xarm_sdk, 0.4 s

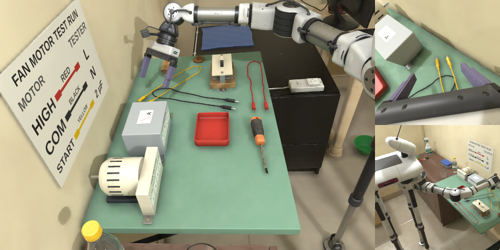R 861 -249 941, 35 51 -78, 81 -58 -1, 110. Base. Camera 573 607 1485, 17 -74 -65, -99 -12 -11
arm.set_servo_cartesian([860.6, -248.8, 940.5, -179.0, -38.3, 53.6])
arm.set_gripper_position(850)
base.move(0.0, 0.0, 0.0)

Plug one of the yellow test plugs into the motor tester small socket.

arm.set_servo_cartesian([857.7, -250.5, 921.6, -179.0, -38.3, 53.6])
arm.set_gripper_position(478)
base.move(-0.1, -0.1, 0.0)
